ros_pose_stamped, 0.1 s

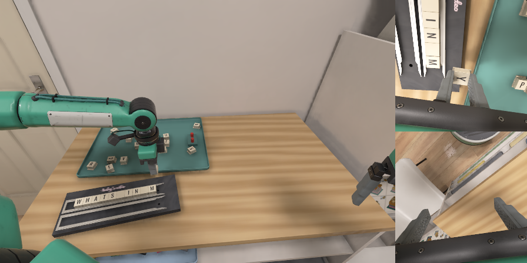R 454 -211 231, 0 0 -100, 0 100 0, 110. L 462 351 73, 1 0 -100, 85 52 1, 25. Base. Head 25 38. Camera 133 37 555, 72 33 -61, 42 -91 0
right_pose: {position: {x: 0.4543, y: -0.2112, z: 0.2306}, orientation: {x: 0.000, y: -1.000, z: 0.000, w: 0.001}}
right_gripper: {position: 0.1100}
left_pose: {position: {x: 0.4617, y: 0.3514, z: 0.0729}, orientation: {x: 0.489, y: 0.873, z: 0.003, w: 0.001}}
left_gripper: {position: 0.0247}
base: {forward: 0.0000, left: 0.0000, turn_left: 0.000}
head: {pan: 0.435, tilt: 0.655}

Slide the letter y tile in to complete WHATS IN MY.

right_pose: {position: {x: 0.4542, y: -0.2115, z: 0.2306}, orientation: {x: 0.000, y: -1.000, z: 0.000, w: 0.001}}
left_pose: {position: {x: 0.4478, y: 0.3006, z: 0.0690}, orientation: {x: 0.454, y: 0.891, z: 0.003, w: 0.001}}
left_gripper: {position: 0.0000}
head: {pan: 0.433, tilt: 0.655}
